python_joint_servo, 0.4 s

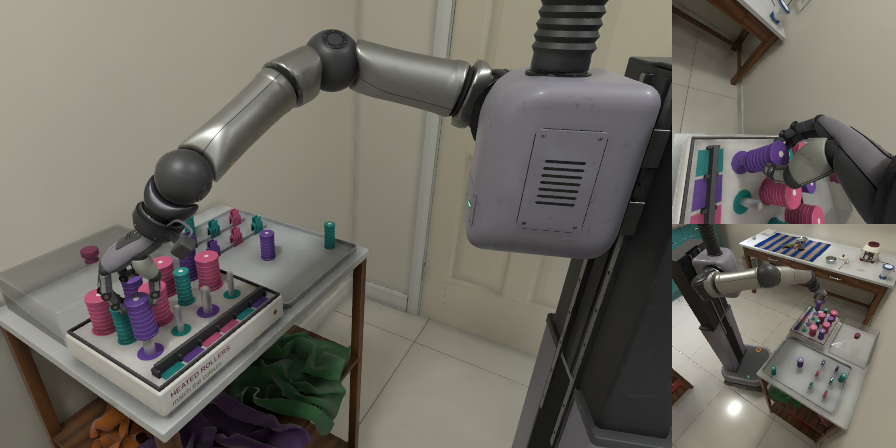R joints 106 0 56 75 81 44 -118, 570 125 146, -2 -7 -100, 92 38 -4, 24, tips 12 21 104, 21 58 105, 5 58 105, -8 36 47. Torso joints 811. Base. Camera 201 563 521, 17 -88 -45, -98 -19 1
arm.servo_j([1.853, 0.001, 0.971, 1.301, 1.421, 0.762, -2.067])
arm.gripper.move(0.024)
arm.move_thumb(0.012, 0.021, 0.104)
arm.move_index(0.021, 0.058, 0.105)
arm.move_middle(0.005, 0.058, 0.105)
arm.move_ring(-0.008, 0.036, 0.047)
torso.move(0.811)
base.move(0.000, 0.000, 0.000)

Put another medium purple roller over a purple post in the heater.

arm.servo_j([1.795, -0.023, 0.932, 1.272, 1.365, 0.720, -2.020])
arm.gripper.move(0.009)
arm.move_thumb(0.013, 0.032, 0.101)
arm.move_index(0.020, 0.052, 0.104)
arm.move_middle(0.005, 0.051, 0.103)
arm.move_ring(-0.008, 0.037, 0.047)
